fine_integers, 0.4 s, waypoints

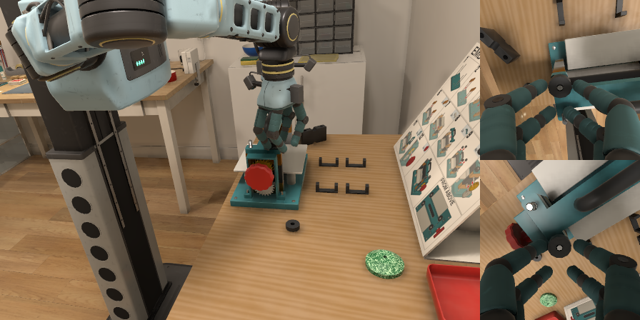R 435 -98 945, 0 0 -100, 55 84 0, 30, tips 19 -23 131, 19 24 131, -19 17 129, -19 -18 130. L 402 84 944, 0 0 -100, -14 -99 0, 29, tips 18 23 131, 19 -23 131, -19 -12 128, -19 12 128. Base. Camera 546 -757 1257, -26 85 -46, 96 24 -10
43477,-9808,94451,-8925,-30104,-10,3046,1870,-2302,13101,1857,2364,13117,-1857,1651,12947,-1857,-1754,12967,40208,8361,94355,31316,-2183,-17,2949,1835,2288,13104,1857,-2280,13129,-1857,-1223,12813,-1857,1192,12820,0,0,0

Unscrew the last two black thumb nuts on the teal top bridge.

42154,-10515,94437,-20771,-23573,47,3451,1870,-2502,13101,1857,2564,13117,-1857,2451,13047,-1857,-2510,13132,41438,8931,94380,27421,-15185,-52,3360,1835,2488,13104,1857,-2480,13129,-1857,-2419,13086,-1857,2424,13094,6,9,3
